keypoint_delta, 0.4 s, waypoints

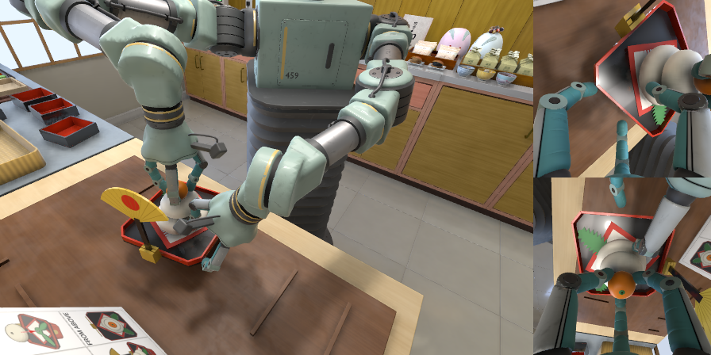R -153 353 382, -1 100 -1, -73 -1 -68, 33, tips 0 -22 144, 15 16 145, -27 13 146. L -86 419 324, -46 85 26, -73 -53 43, 77, tips 0 46 147, 40 -25 146, -41 -24 147. Base. Camera 515, 3 63 78, 100 -5 0

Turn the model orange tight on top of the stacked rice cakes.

R503502499489498494517500507t498529483i477459469m553491464 L489515507523523489507497497t500486500i503503501m500500500 B500501500
